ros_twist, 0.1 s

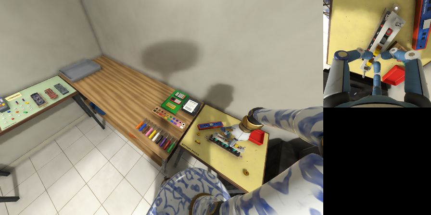R 453 20 883, 0 0 -100, 100 -1 0, 21, tips 0 -19 132, 16 9 132, -16 9 132. Base. Camera 2 196 1504, 51 38 -77, 59 -81 0

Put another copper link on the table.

twist: {linear: {x: 0.001, y: -0.001, z: -0.063}, angular: {x: 0.00, y: 0.00, z: 0.00}}
gripper: {position: 0.022}
thumb: {thumb_x: 0.000, thumb_y: 0.000, thumb_z: 0.000}
index: {index_x: 0.000, index_y: 0.000, index_z: 0.000}
middle: {middle_x: 0.000, middle_y: 0.000, middle_z: 0.000}
cmd_vel: {linear: {x: 0.000, y: 0.000}, angular: {z: 0.00}}
